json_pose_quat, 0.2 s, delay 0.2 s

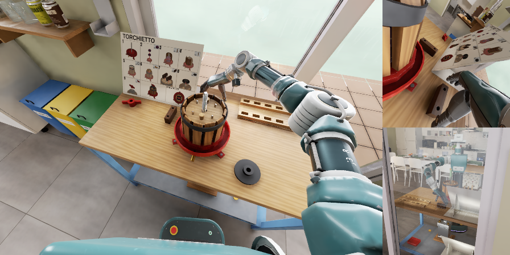R 684 -74 62, 0 0 -100, 26 96 0, 96, tips 15 -12 123, 21 106 124, 4 107 126, -13 107 121, -28 104 102. Base. Camera 127 2 573, 58 4 -82, 6 -100 0
{"arm": {"position": [0.684, -0.074, 0.062], "rotation": [0.002, -0.133, -0.991, -0.001], "gripper": 0.096, "thumb": [0.015, -0.012, 0.123], "index": [0.021, 0.106, 0.124], "middle": [0.004, 0.107, 0.126], "ring": [-0.013, 0.107, 0.121], "little": [-0.028, 0.104, 0.102]}, "base": [0.000, 0.000, 0.000]}

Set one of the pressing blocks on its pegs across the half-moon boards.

{"arm": {"position": [0.684, -0.073, 0.039], "rotation": [0.002, -0.129, -0.992, -0.001], "gripper": 0.070, "thumb": [0.015, -0.001, 0.124], "index": [0.021, 0.096, 0.125], "middle": [0.004, 0.091, 0.125], "ring": [-0.013, 0.092, 0.121], "little": [-0.028, 0.096, 0.106]}}
